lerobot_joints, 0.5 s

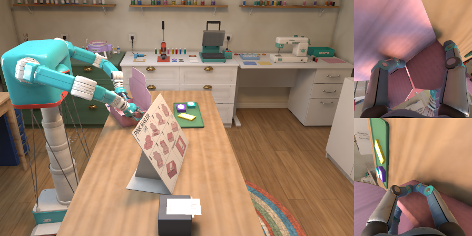R joints 73 45 -99 101 20 -42 -45, 523 -126 42, 67 29 -68, -72 47 -51, 13, tips 0 -7 123, 7 0 123, 0 20 122, -20 0 123. L joints 47 46 -66 105 -108 42 86, 404 72 31, 18 -65 -74, 92 38 -12, 126, tips 0 79 120, 29 0 121, 0 -93 111, -85 0 117. Torso joints 502. Base. Camera 565 -1668 773, 10 90 -43, 99 -10 1
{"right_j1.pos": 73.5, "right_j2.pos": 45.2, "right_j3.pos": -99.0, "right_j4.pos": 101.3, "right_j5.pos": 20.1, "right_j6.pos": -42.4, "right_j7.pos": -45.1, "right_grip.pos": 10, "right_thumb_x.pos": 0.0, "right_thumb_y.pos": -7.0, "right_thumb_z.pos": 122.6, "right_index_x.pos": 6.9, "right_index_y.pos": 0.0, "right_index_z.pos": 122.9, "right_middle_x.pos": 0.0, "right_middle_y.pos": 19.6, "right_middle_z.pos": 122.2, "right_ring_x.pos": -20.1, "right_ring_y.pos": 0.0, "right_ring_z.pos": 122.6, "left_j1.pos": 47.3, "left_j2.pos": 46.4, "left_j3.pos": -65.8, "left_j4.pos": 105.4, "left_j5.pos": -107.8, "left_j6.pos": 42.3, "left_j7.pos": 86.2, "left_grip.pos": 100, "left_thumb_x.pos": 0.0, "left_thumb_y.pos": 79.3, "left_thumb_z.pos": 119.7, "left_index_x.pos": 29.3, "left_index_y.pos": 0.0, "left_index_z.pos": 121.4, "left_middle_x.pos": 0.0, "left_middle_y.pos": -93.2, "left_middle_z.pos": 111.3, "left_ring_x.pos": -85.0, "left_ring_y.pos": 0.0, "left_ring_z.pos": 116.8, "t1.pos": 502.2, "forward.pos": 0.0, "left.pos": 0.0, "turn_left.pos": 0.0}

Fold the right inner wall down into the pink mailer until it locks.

{"right_j1.pos": 71.6, "right_j2.pos": 44.3, "right_j3.pos": -99.1, "right_j4.pos": 99.0, "right_j5.pos": 18.3, "right_j6.pos": -41.0, "right_j7.pos": -44.7, "right_grip.pos": 0, "right_thumb_x.pos": 0.0, "right_thumb_y.pos": -2.2, "right_thumb_z.pos": 119.9, "right_index_x.pos": -1.9, "right_index_y.pos": 0.0, "right_index_z.pos": 118.1, "right_middle_x.pos": -1.0, "right_middle_y.pos": 16.9, "right_middle_z.pos": 121.3, "right_ring_x.pos": -17.0, "right_ring_y.pos": -1.0, "right_ring_z.pos": 121.6, "left_j1.pos": 46.9, "left_j2.pos": 45.5, "left_j3.pos": -66.0, "left_j4.pos": 103.7, "left_j5.pos": -106.5, "left_j6.pos": 41.5, "left_j7.pos": 85.6, "left_grip.pos": 100, "left_thumb_x.pos": 0.0, "left_thumb_y.pos": 72.8, "left_thumb_z.pos": 122.8, "left_index_x.pos": 50.4, "left_index_y.pos": 0.0, "left_index_z.pos": 123.7, "left_middle_x.pos": 0.0, "left_middle_y.pos": -87.7, "left_middle_z.pos": 115.9, "left_ring_x.pos": -84.9, "left_ring_y.pos": 0.0, "left_ring_z.pos": 116.9, "t1.pos": 501.6, "forward.pos": -0.1, "left.pos": 0.0, "turn_left.pos": 0.0}
